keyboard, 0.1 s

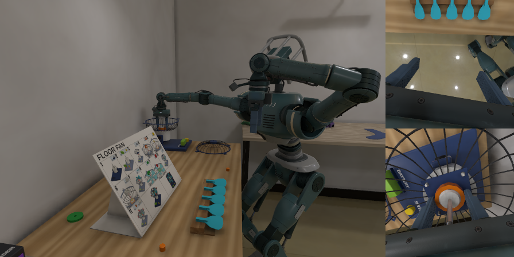R -218 363 1598, 0 100 0, -97 0 24, 54. L 219 177 785, 0 100 1, 39 0 92, 110. Base. Camera 507, 0 23 97, 100 0 0

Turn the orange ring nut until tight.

R> x10
